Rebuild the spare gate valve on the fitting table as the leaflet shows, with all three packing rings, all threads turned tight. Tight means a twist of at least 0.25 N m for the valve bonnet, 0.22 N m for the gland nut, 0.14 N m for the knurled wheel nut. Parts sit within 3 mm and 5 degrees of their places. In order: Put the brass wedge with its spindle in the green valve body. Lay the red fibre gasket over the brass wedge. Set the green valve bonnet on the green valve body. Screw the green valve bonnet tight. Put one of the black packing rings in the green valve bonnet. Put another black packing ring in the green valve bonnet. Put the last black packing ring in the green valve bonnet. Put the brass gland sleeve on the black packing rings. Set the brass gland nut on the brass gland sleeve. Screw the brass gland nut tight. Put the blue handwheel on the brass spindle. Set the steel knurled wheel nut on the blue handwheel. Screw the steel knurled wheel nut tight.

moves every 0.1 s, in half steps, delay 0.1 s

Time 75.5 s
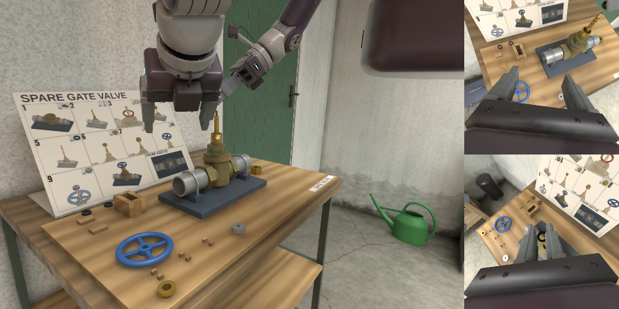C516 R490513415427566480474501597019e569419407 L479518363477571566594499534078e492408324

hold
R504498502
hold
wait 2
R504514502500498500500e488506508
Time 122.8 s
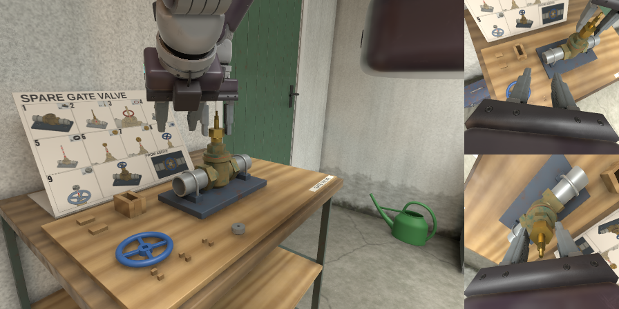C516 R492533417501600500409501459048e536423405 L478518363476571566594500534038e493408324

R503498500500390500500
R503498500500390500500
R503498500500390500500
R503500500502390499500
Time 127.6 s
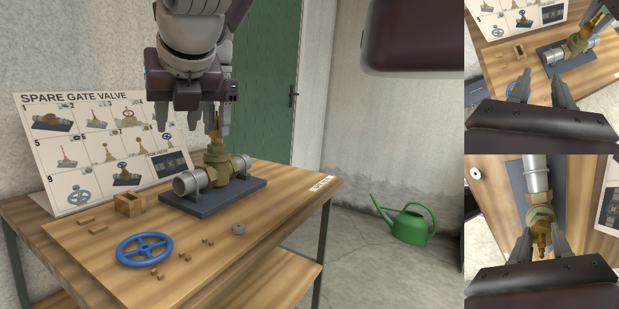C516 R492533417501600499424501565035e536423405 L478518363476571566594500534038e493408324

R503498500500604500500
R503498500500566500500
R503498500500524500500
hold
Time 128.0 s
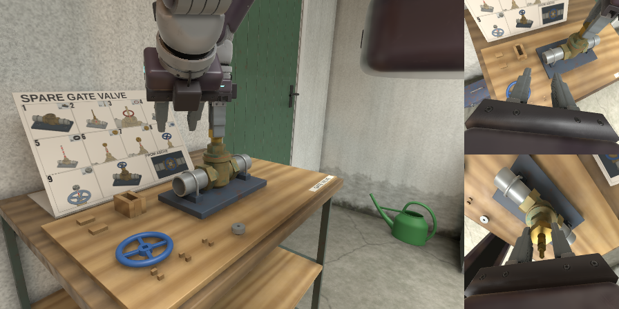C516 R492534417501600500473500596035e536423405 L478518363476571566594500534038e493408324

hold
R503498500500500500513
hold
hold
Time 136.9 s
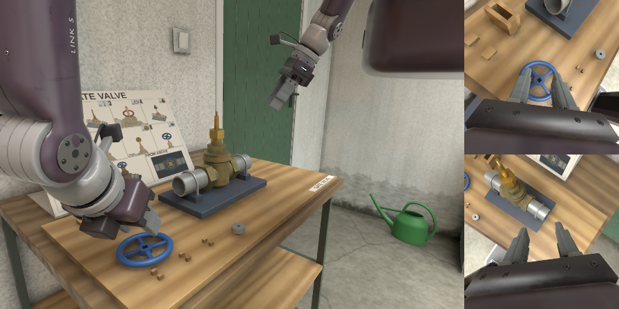C516 R529517435447584506494490599048e585409406 L465559352512573567598499483038e471449313

R552506527490518525500e523510533
R552504524491518523500
R541504517492514518500
R528500511495510512500
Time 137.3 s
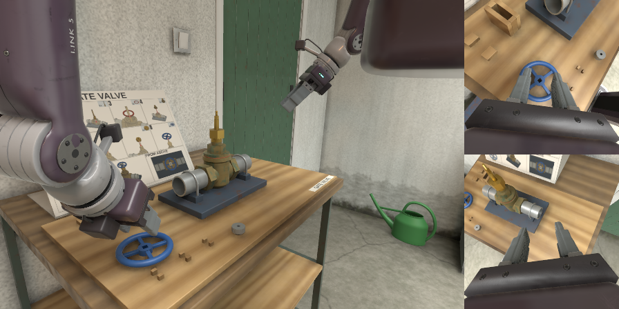C516 R539519440433574508509497600048e590411412 L465559352512573567598499483038e471449313

R514500507497504505500
hold
R503500500500500500500
hold
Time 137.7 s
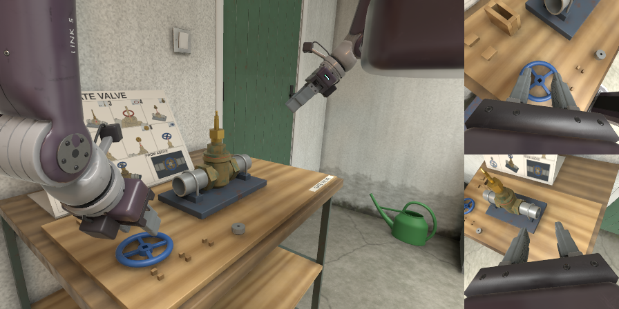C516 R541519441431572508512500599048e592413414 L465559352512573567598499483038e471449313

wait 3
L503498500
hold
hold
L503508503
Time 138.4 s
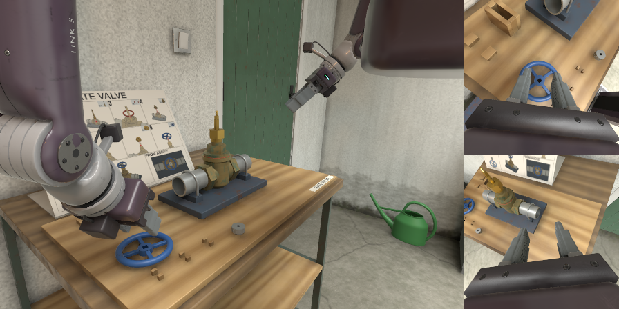C516 R541519441431572508512500599048e592413414 L465559352512573567598499483038e471449313

L504520507
L505530509
L505534509
L504530507
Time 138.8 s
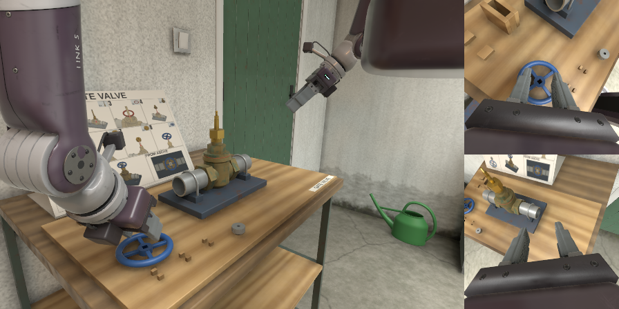C516 R541519441431572508512500599048e592413414 L466563354513573567598499482038e471453314

L504522507
L503510503
L503502500
hold
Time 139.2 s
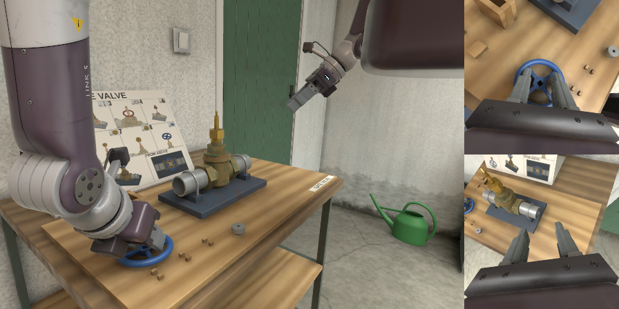C516 R541519441431572508512500599048e592413414 L466568355513573567598499482038e472458315

L502498499500500500477
hold
hold
hold
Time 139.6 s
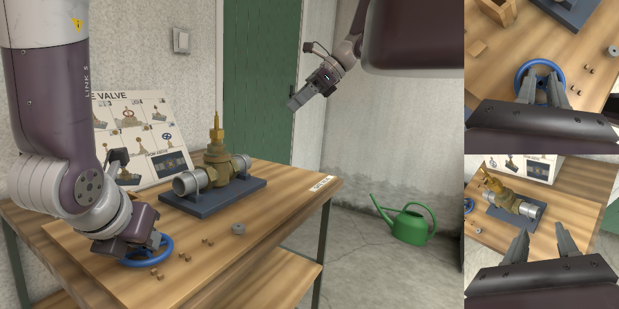C516 R541519441431572508512500599048e592413414 L466568355513573567598499482024e471458315

L503494500
L501478502
L502456506500498500500
L508432519500494500500
L516416534500492500500
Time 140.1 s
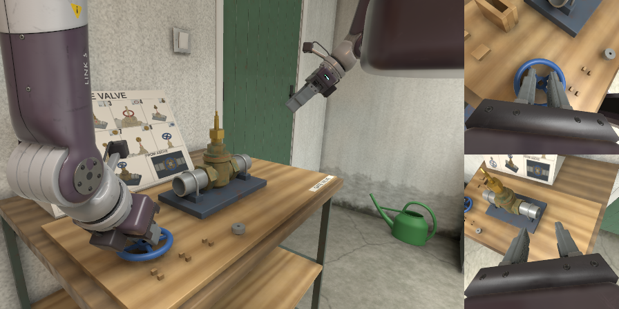C516 R541519441431572508512500599048e592413414 L466564355512574567599499483024e472453316

L522410550500492500500
L527410562500492500500
L530412569500492500500
L532414570503492500500
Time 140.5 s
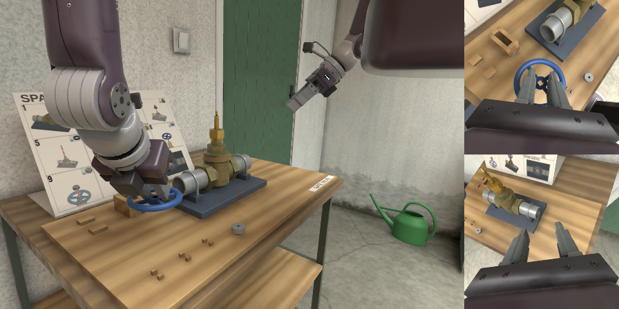C516 R541519441431572508512500599048e592413414 L469547365507574566599500490024e476435324

L532414570503492500500
L532414570502492499500
L532414570502492499500
L533416572503490500500
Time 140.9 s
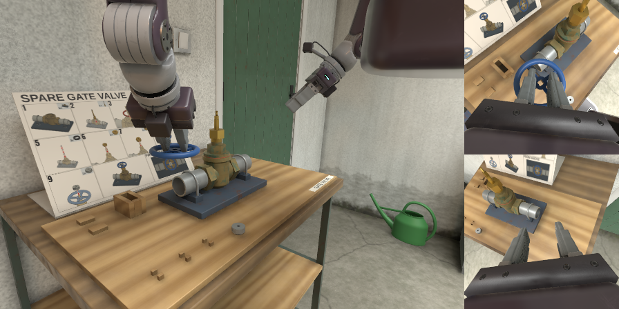C516 R541519441431572508512500599048e592413414 L476529380503575567600500496024e486418336

L533418575503490500500
L534422576503492500500
L536432582502492499500
L539448588502492499500
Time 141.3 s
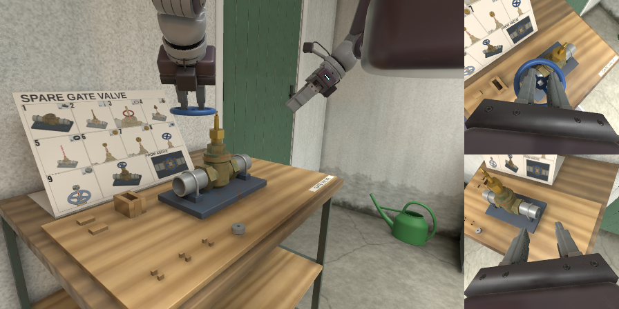C516 R541519442431572508512500599048e592413414 L482512396497574567600500504024e501403344

Re490492522 L539478588503492500500e534486521
L535510581503492500500
L525530557
L516532531500496500500
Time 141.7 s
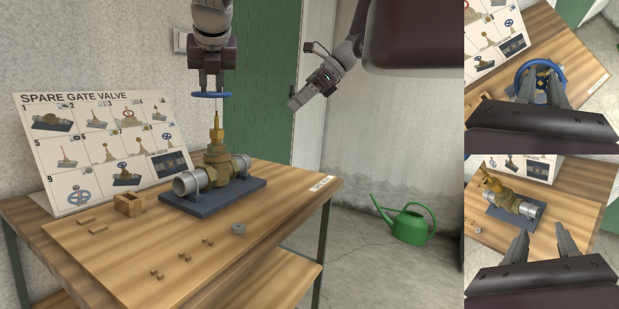C516 R541519442431572508512500599048e591411417 L490508414493574567600500510024e511402354

L508520509
L503506497501498502500
hold
hold
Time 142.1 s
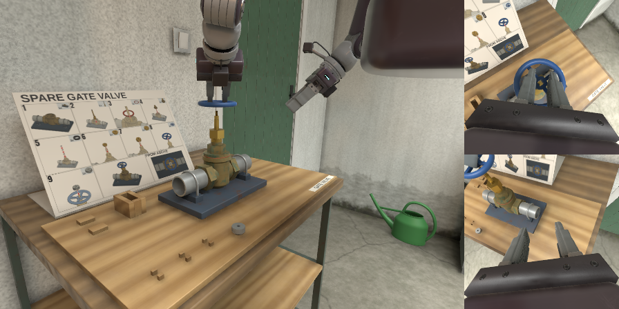C516 R541519442431572508512500599048e591411417 L492512419492574567599500512024e513406358

hold
hold
L497498497
hold
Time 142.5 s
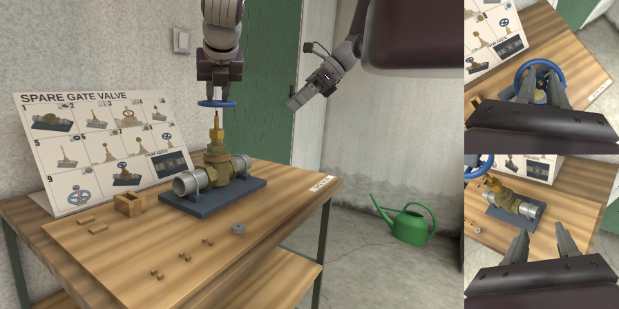C516 R541519442431572508512500599048e591412417 L492512419492574567599500512024e513406358

hold
hold
L500508497499500498500
L500520497497500497500
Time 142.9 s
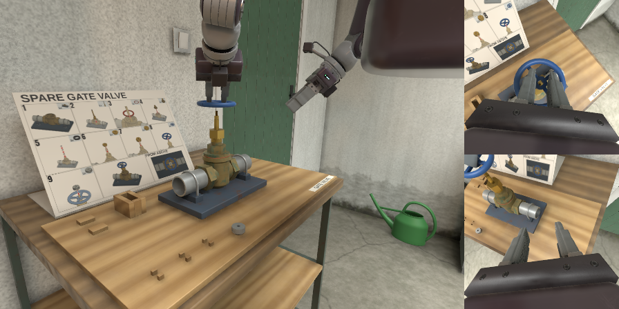C516 R541519442431572508512500599048e591412417 L491513418492574567599500512024e512406358

L500522497
L500518497
L502518496
L503516497
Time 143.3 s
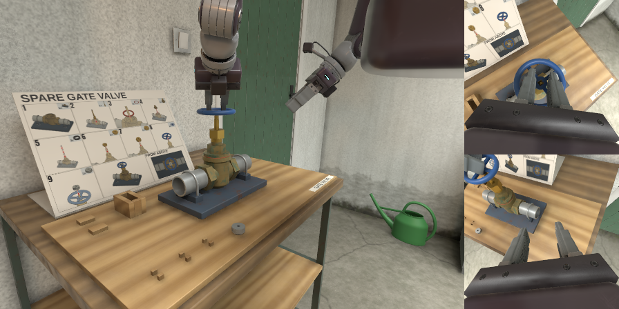C516 R541519442431572508512500599048e591412417 L491518418493575566599499512024e511409359

L502512499
L500506497
hold
L502500496498500501500
